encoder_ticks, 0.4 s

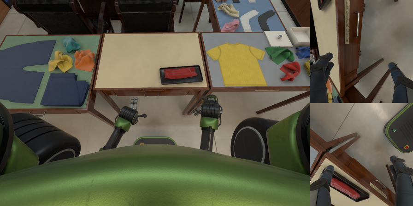R joints 11 -31 131 -20 -52 -143, 372 -301 883, 26 0 -97, -75 64 -20, 126, tips 0 -75 146, 12 74 147, -12 74 146. L joints -25 -27 118 -2 -88 25, 366 136 807, 68 1 -73, -73 0 -68, 126, tips 0 74 145, 12 -73 146, -12 -74 146. Torso joints 659. Base. Head 0 69. Camera 87 0 1638, 36 0 -93, 0 -100 0
2174,1700,3541,1819,1455,425,126,0,-75,146,12,74,147,-12,74,146,1762,1736,3395,2030,1044,2336,126,0,74,145,12,-73,146,-12,-74,146,659,0,0,2048,2048,2829

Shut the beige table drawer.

2175,1700,3541,1820,1456,424,126,0,-74,146,12,74,146,-12,74,146,1814,1697,3473,2028,1018,2289,126,0,75,145,12,-74,146,-12,-74,146,659,0,0,2048,2048,2829
